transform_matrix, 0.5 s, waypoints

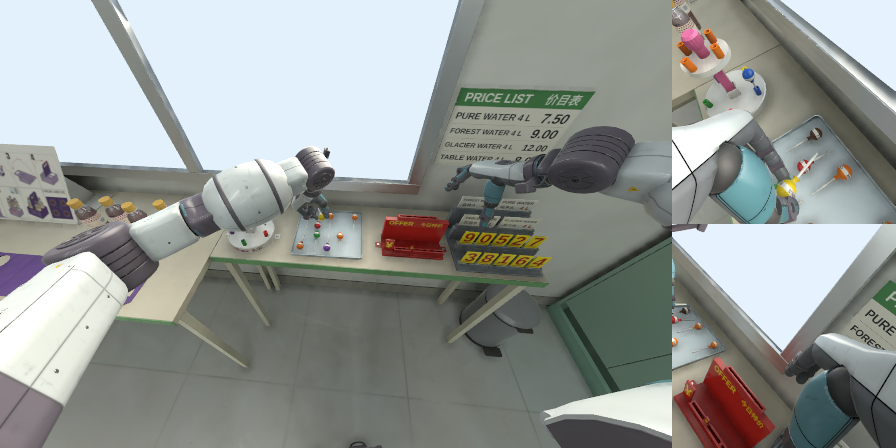R 569 -437 265, 10 2 -99, 98 15 10, 119, tips 21 -14 152, 30 130 154, 6 130 154. L 731 -42 117, 6 -46 -89, -34 -84 42, 10, tips 22 -37 153, 24 -79 155, 9 -55 81. Base. Camera 174 -12 678, 67 -10 -74, -15 -99 0
right matrix: -0.147 0.984 0.101 0.569 0.989 0.146 0.016 -0.437 0.001 0.102 -0.995 0.265; gripper: 0.119; thumb: 0.021 -0.014 0.152; index: 0.030 0.130 0.154; middle: 0.006 0.130 0.154
left matrix: 0.940 -0.336 0.056 0.731 -0.274 -0.844 -0.460 -0.042 0.202 0.418 -0.886 0.117; gripper: 0.010; thumb: 0.022 -0.037 0.153; index: 0.024 -0.079 0.155; middle: 0.009 -0.055 0.081
base: 0.000 0.000 0.000

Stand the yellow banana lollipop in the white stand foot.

right matrix: -0.147 0.984 0.100 0.569 0.989 0.146 0.015 -0.438 0.000 0.101 -0.995 0.265; middle: 0.006 0.130 0.155
left matrix: 0.994 0.030 0.103 0.822 0.088 -0.778 -0.622 0.068 0.061 0.628 -0.776 0.171; gripper: 0.000; thumb: 0.023 -0.048 0.150; index: 0.024 -0.069 0.152; middle: 0.009 -0.056 0.079
